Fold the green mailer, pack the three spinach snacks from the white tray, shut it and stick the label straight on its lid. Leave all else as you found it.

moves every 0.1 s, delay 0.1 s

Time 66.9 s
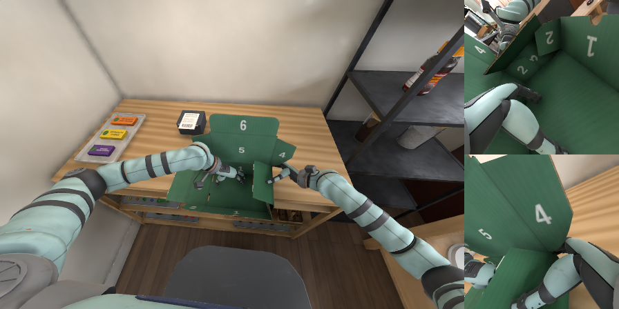C553 R530628318405529492501531595081t519490603i518589604m503589606e611608238 L497644316503600501400503492081t513510602i518412605m505411605e406592287 E506546

R496502499t494504500 L498488499m498503502
Rt492504500i500502499 L499484500t500499501m498502501
Rt490504500 L499487499t500503500m499498499
Rt489505501i500503499 L498484496500497499500m500497499
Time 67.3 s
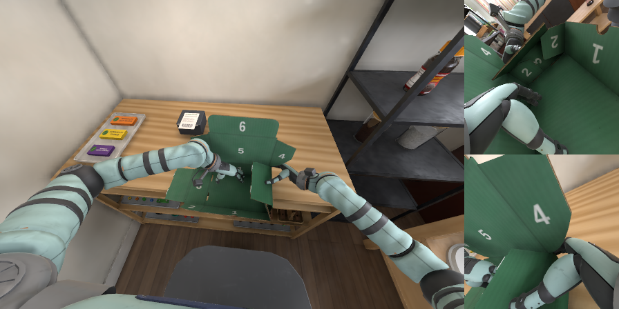C553 R530628317405529493502529596081t520490602i518587605m503589606e611609235 L497640316502600500400502492081t513507603i518412605m503414607e406590287 E506546

Rt488505501i500504499 L496475493501493497500
Rt487505500 L494465488501489496500
Rt486506500 L494458483501486495500t500501500
Rt485506499i500499500 L503464473502481495500e491502491
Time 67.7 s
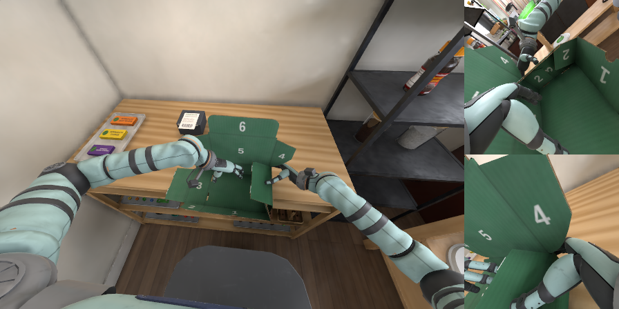C553 R530628317405529493502530595081t519490603i518590604m503590606e611609235 L495630313506600502402506482081t513510603i518412605m503411606e400586286 E506546

Rt484506500 L514476462504477496500e508523492
Rt484506499 L523487458506475496500e527539494
Rt483506499 L528495458506473496500e546551491
Rt482506499 L530499463507470493500
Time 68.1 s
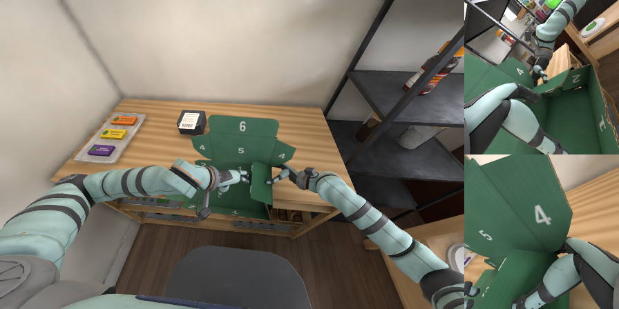C553 R530628317405529493502530595081t518491602i518589604m503590606e611609236 L502619297510599513416515448081t513511603i518412605m503411606e404594283 E506546

Rt482507499 L529503469508468490500
Rt481507499 L525510477508470488500
Rt480507499 L521516485509473489500e537533460
L514516497507481493500e521515479
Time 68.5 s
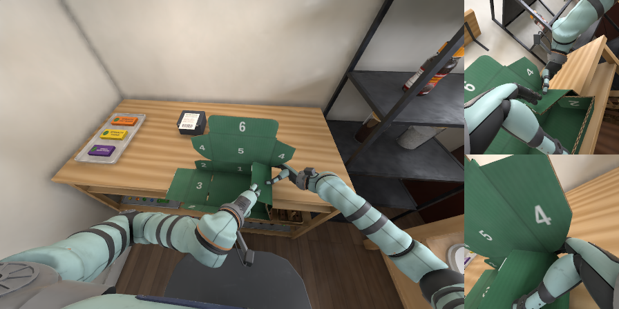C553 R529628318404529493502530595081t517491602i518589604m503590606e611609236 L514622286516594530452534419081t513511603i518412605m503411606e427619269 E506546

Rt479507498 L508512509505491497500
Rt479507498 L504507516502497499500
L502503519
Rt481507498 L502501521
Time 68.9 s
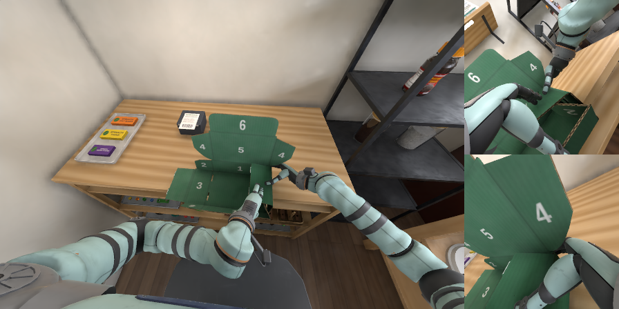C553 R529628318404529493502530595081t513491602i518589604m503590606e611609236 L518626289515591538465541416081t513513602i518412605m503410606e433622265 E506546

Rt484506498 L503502520t499496502e497491517
L502505515t499495502
L500508509
R503499501497496499500t490505499 L499506504t499495502
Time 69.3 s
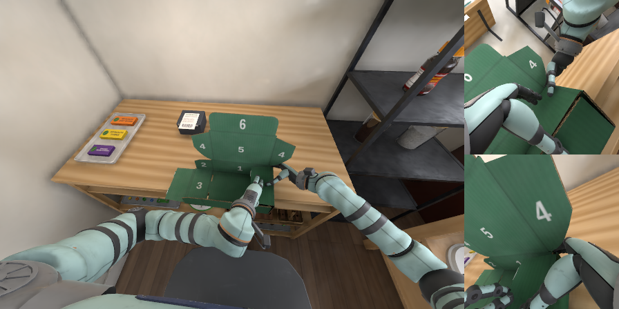C553 R529628318405529493503530595081t506493602i518589604m503590606e611609236 L519628297515592537465540416081t513512603i518412605m503411606e432618270 E506546

R508497504492492499500
R519497503494493498500t494504500
R531498499501496497500t497503500 L500499500
R533497493509493495500t500502500
